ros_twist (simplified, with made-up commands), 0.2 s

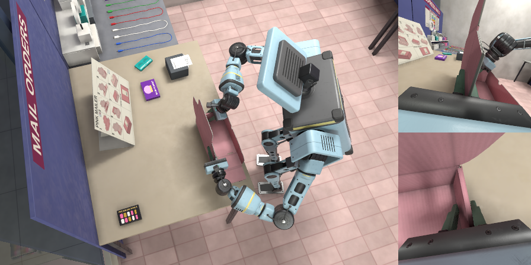R 518 -59 43, 48 -1 -88, 32 -93 19, 28. L 516 170 138, 31 -95 2, -95 -31 -3, 3. Base. Camera 600 803 1682, -2 -42 -91, -100 -2 3

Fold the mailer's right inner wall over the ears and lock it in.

right_twist: {linear: {x: 0.000, y: 0.000, z: 0.000}, angular: {x: 0.00, y: 0.00, z: 0.00}}
right_gripper: {position: 0.019}
left_twist: {linear: {x: 0.000, y: 0.000, z: 0.000}, angular: {x: 0.00, y: 0.00, z: 0.00}}
left_gripper: {position: 0.000}
cmd_vel: {linear: {x: 0.000, y: 0.000}, angular: {z: 0.00}}
